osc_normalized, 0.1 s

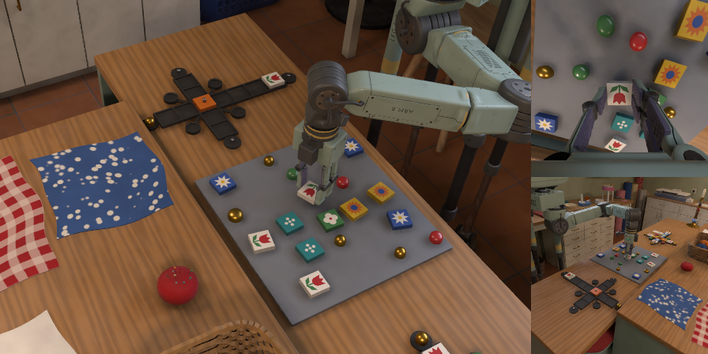R 675 76 48, 0 0 -100, -13 99 0, 39. Camera 1446 625 1054, -52 -45 -73, -70 72 5

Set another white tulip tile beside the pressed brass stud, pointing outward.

[0.019, -0.120, 0.037, -0.002, -0.003, -0.041, 1.00]
